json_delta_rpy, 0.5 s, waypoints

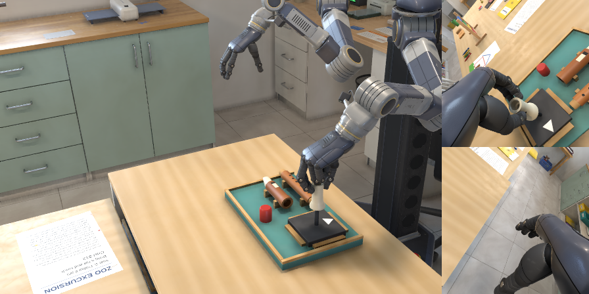R 487 -77 1012, 0 0 -100, 100 0 0, 96, tips 15 -12 123, 21 106 124, 4 106 125, -13 107 122, -28 104 102. L 568 513 943, 0 0 -100, -97 22 0, 19, tips 15 -30 124, 24 -64 125, 6 -65 125, -10 -42 56, -22 -42 51. Base. Camera 1114 1376 1585, -30 -83 -47, -93 37 -5

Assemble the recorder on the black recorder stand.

{"right": {"rotation": {"roll": 0.1, "pitch": 0.0, "yaw": 0.0}}, "left": {"position": {"x": -1.0, "y": 0.5, "z": -14.3}, "rotation": {"roll": -2.1, "pitch": -0.4, "yaw": 0.1}, "grip": 0.05, "thumb": {"thumb_x": 1.0, "thumb_y": -12.1, "thumb_z": -3.2}, "index": {"index_x": -1.1, "index_y": 6.1, "index_z": -1.2}, "middle": {"middle_x": -0.1, "middle_y": 5.9, "middle_z": -2.0}, "ring": {"ring_x": -0.2, "ring_y": -0.2, "ring_z": -0.1}, "little": {"little_x": 0.7, "little_y": 0.8, "little_z": 0.6}}, "base": {"forward": 0.0, "left": 0.2, "turn_left": 0.0}}
